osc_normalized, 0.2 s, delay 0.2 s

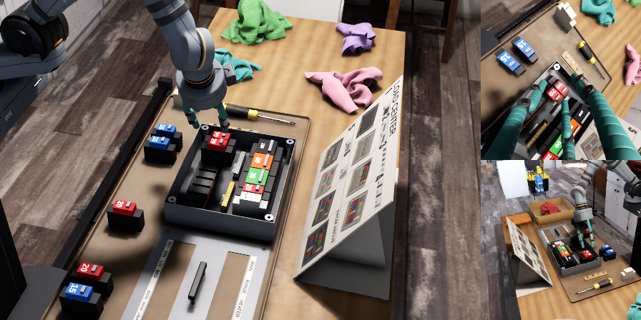R 539 184 976, 0 47 -88, -1 88 47, 62. Base. Camera 836 -934 1837, -15 75 -65, 97 22 3

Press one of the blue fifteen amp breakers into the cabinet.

[-0.254, 0.067, -0.015, -0.002, 0.004, -0.020, 0.03, 0.000, 0.000, 0.000]
